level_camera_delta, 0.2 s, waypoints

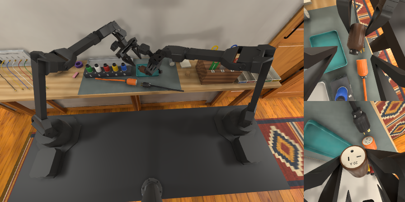R -25 551 529, -45 86 23, -45 1 -90, 40. L -89 503 562, 50 83 -24, -48 3 -88, 63. Camera 1490, 0 86 50, 100 0 0

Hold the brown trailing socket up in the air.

R500500500500500500490 L502503499499499499499
